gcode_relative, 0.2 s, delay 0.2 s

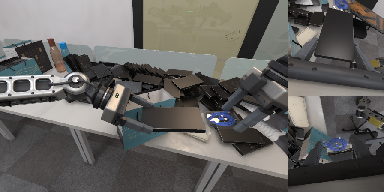R 447 -134 269, -7 40 -91, -98 -17 0, 69. L 409 86 248, 16 -89 -43, -98 -18 0, 86. Camera 125 23 525, 79 22 -58, 26 -96 0

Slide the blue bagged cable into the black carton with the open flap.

T1 G91 G1 X-0.4 Y3.5 Z-0.8 A0.0 B0.0 C0.0 S63.2
T2 G91 G1 X0.0 Y0.0 Z0.0 A0.0 B0.0 C0.0 S81.5
